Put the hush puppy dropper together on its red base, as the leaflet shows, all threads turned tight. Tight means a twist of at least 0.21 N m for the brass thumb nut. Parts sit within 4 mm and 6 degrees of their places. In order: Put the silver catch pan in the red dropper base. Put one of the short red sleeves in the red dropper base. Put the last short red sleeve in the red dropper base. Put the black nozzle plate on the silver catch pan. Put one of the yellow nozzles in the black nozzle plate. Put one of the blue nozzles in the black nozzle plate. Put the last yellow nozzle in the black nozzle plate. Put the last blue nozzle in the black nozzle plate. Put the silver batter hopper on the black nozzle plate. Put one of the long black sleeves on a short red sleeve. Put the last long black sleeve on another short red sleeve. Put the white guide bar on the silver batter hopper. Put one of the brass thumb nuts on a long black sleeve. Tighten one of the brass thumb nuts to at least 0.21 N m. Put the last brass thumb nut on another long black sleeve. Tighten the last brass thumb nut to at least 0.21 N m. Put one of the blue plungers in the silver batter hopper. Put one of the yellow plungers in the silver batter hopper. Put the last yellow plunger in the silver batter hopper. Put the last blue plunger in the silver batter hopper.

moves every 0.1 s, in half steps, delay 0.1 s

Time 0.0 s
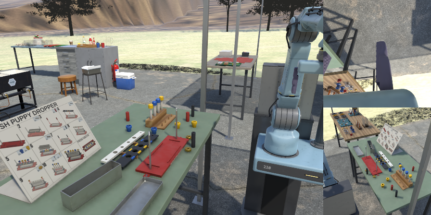C519 R619557422500600500591500459072e638513500

hold
B500500497
B500500490
B500500480
B500500470
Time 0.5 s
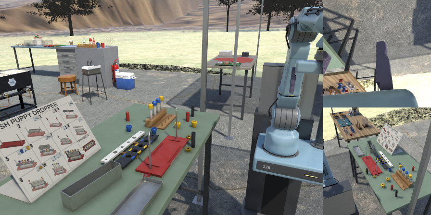C519 R615557423500600500590500456072e637513501

B500500461
B500500452
B500500444
B500500438
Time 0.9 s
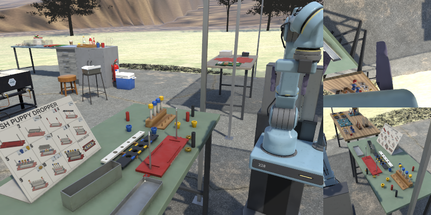C519 R600557429500600500583500444072e632513503

B500500431
B500500427
B500500424
B500500422
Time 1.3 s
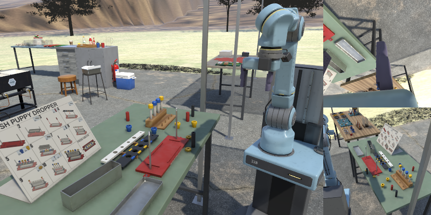C519 R578557442500600500569500427072e626513508

B500500420
B500500421
B500500422
B500500426
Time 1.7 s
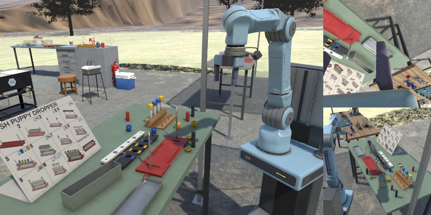C519 R558557463500600500549500413072e620513514

B500500430
B500500436
B500500440
B500500448
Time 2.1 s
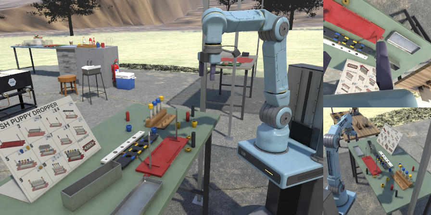C519 R545557483500600500531500405072e617513521

B500500457
B500500466
B500500475
B500500485
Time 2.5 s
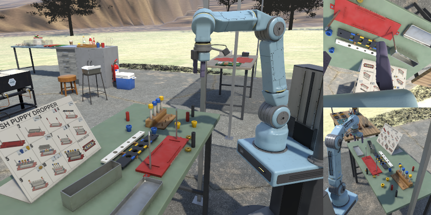C519 R540557495500600500520500402072e616513525

hold
hold
B500500500
R500494500
R500480500e500482500
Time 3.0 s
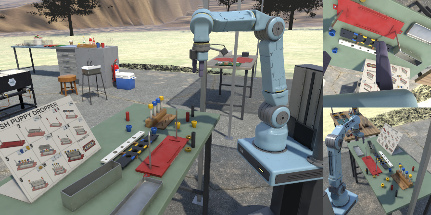C519 R540557496500600500519500402072e615514525

R500468500e500464500
R500464500e500458500
R500474500e500470500
hold
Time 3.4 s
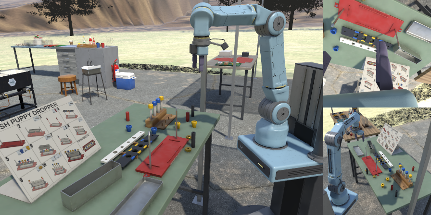C519 R540550496500600500519500402072e615506525

hold
hold
hold
R500500500500500500460
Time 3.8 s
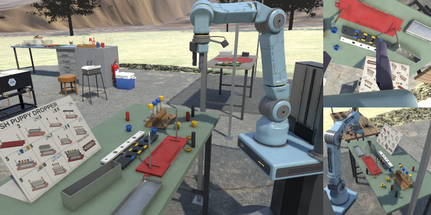C519 R540549496500600500519500402072e615506525

R497506495500498500460
R492516488500496500460
R484530479500492500461
R477542468500486500500
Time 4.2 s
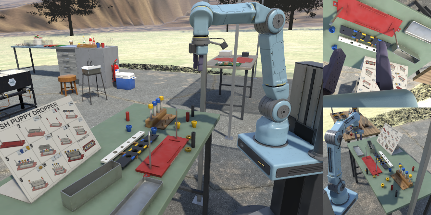C519 R538553493500600500522500402034e613506524

R469556456500482500500
R462570446500480500500
R460576442500478500500
R460578439500476500500
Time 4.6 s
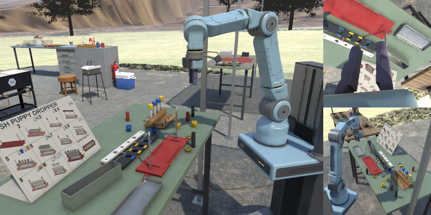C519 R530567482500600500537500407022e602510519

R460578439499476502500
R457580440499476502500
R455580438500476500500
R457580440500478500500
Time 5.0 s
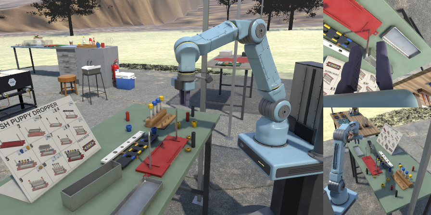C519 R521585469501600500553500415022e588518511

R458578441499478502500
R458578441499476502500
R457578440500476500500
R457578440500476500500
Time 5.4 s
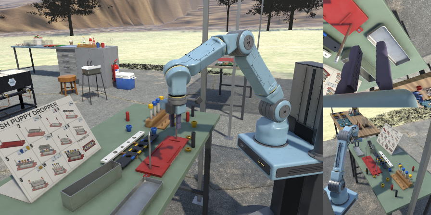C519 R512602456501600500567500426022e575529502

R458580438499476502500
R457580440499478502500
R458580438500478500500
R458578441500476500500
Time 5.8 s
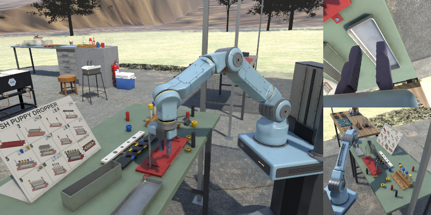C519 R503619442501600500579499439022e563546492

R458578441499476502500
R458574444500478503500
R465562452500482503500
R473548464500486500500
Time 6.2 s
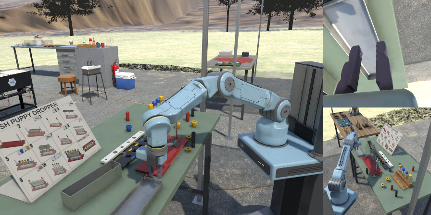C519 R495635430500600500588500453022e556568481

R483532477500490500500
R489520485499494502500
R495508493
hold
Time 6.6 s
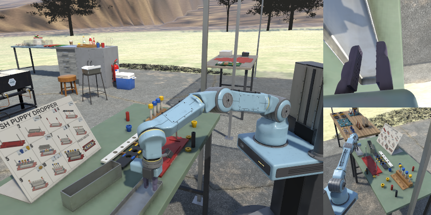C519 R492640427500600500591500458022e554577478

hold
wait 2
R500498500501506498500
R500498500501514498500
R502500504503526500500
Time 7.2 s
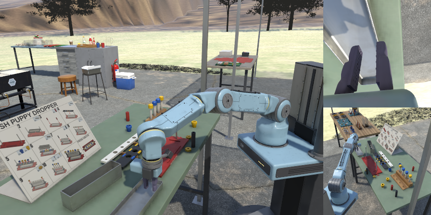C519 R492640427500600500589500455022e554578477

R504500508503538500500
R505500507503552497500
R508500506504562495500
R510500506505568497500
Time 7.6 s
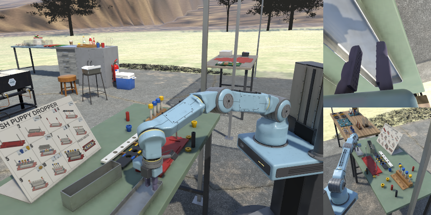C519 R493640428502600502569500428022e555577477

R512498505504570495500
R512498502502574494500
R511500499502574494500
R512498495502570494500
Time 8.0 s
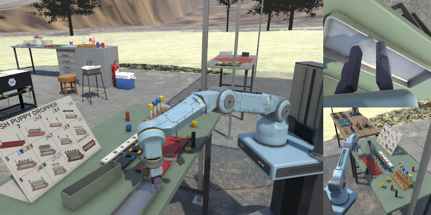C519 R495640429507600502522500403022e556576476

R512498492500572494500
R509500489500572494500
R505500488500572494500
R503500484498572493500
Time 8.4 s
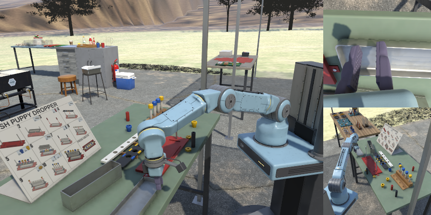C519 R497640427511599497468501405022e556576476

R501498483497572495500
R497498482495572496500
R493500481495570496500
R489500482495572496500
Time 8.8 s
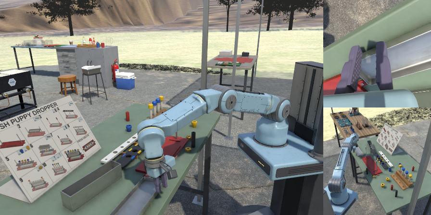C519 R497639423511599488424501436022e557575475

R486500483495572496500
R482498484494572498500
R478498486493572499500
R475498489494570500500
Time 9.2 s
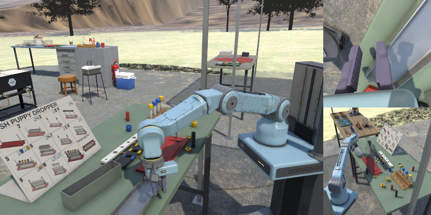C519 R494639419505598480401502484022e558574474

R472498492494566500500
R474498496494556500500
R479498500496546502500
R486500501497532500500
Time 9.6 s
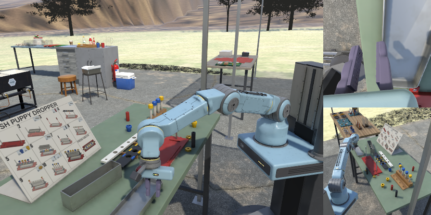C519 R488639418494597476405502530022e559575473

R493500499497518500500
R496500502499508502500
hold
hold
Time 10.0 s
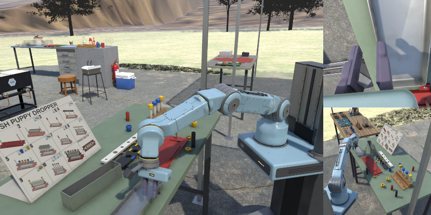C519 R486639418491597476410502542022e559574472

hold
R500520497503500503500e496508502
R500538497505500504500e495516496
R498540499
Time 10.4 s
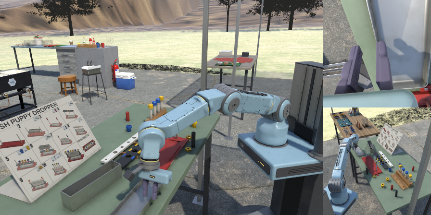C519 R486643418489597477409500542022e559576472

R500530500
R501522498
R503518497
R503510500
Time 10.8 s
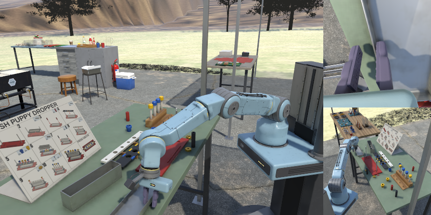C519 R487648417489597478409499542022e558578471

R502504501
hold
hold
R500500500500500500478
hold
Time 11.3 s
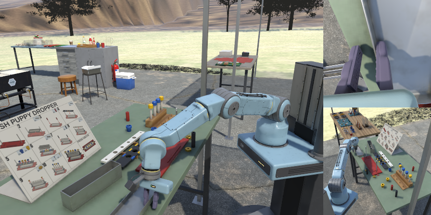C519 R487649417489597478409500542021e558578471

hold
hold
hold
hold
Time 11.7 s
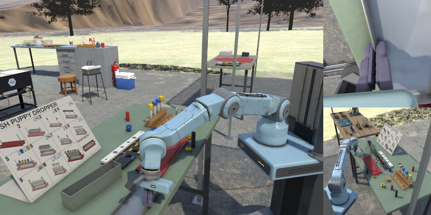C519 R487649417489597478409500542002e558578471

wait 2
R500492500
R503482500
R509466502
R518456507
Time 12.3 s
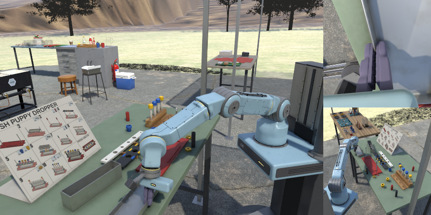C519 R488645418489597477409500542002e559575472

R535462517
R553474527
R567486536
R574494542
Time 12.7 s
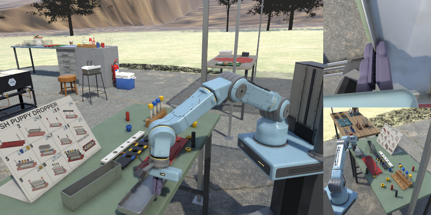C519 R498640423489597477409499542002e567557474

R579498552
R579500562
R573500572
R568500581
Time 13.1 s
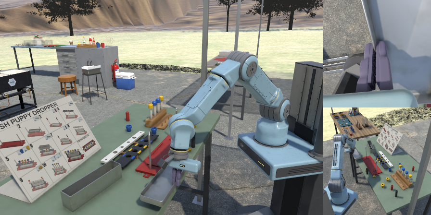C519 R515640436489597477409499542002e576541481

R557500590
R543500597500498500500
R530500601
R514500604
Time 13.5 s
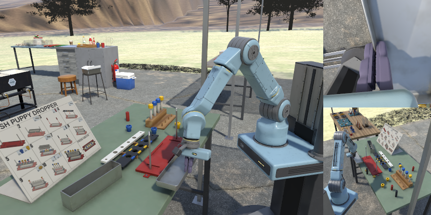C519 R525640457489597477409499541002e579530495

R500500605
R490500604e482486574
R483502601
R475504597
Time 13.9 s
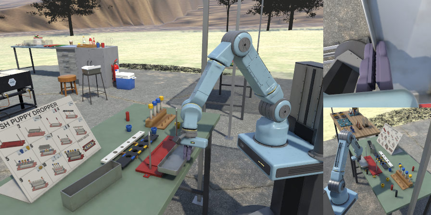C519 R523640480489597477409499541002e575526510

R474506580
R475506563
R480504546500500500500
R487504528
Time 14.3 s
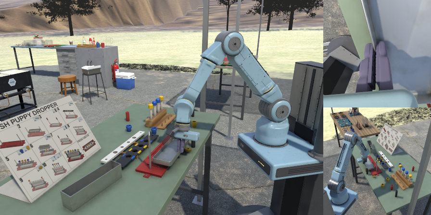C519 R519641493489597477409500541002e572527518

R494502513
hold
R500498500
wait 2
R493500505
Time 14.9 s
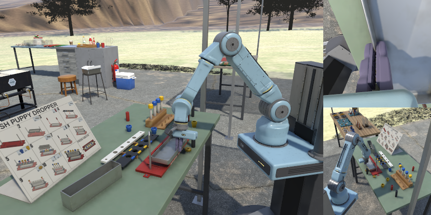C519 R517642496489597477409500541002e571528521

R482500511
R476502513
R477502512502500501500
R481502510
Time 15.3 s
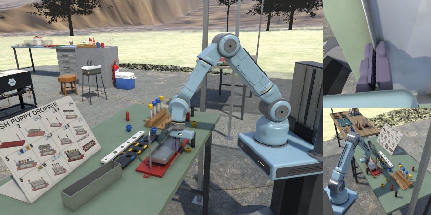C519 R513642498489597477409499541002e568530521

R485502508
R490506505
R499510502
R500510500
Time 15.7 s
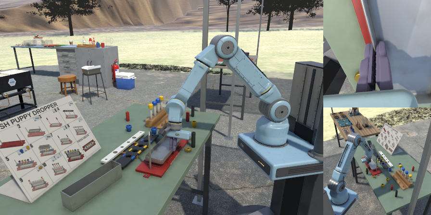C519 R511644499489597477409499541002e567531522

R500510500
R500508500
R502506501
hold
